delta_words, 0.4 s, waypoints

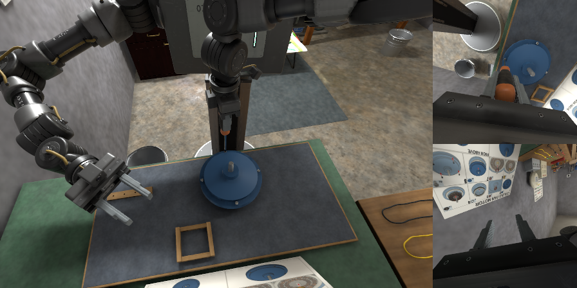R -169 397 143, 86 6 -51, 51 0 86, 46. L 7 457 404, 0 100 1, 24 0 -97, 29. Base. Camera 672, -3 81 58, 100 4 0

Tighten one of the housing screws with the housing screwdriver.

R right 0 L down 4 cw 23 close 29 B500500500
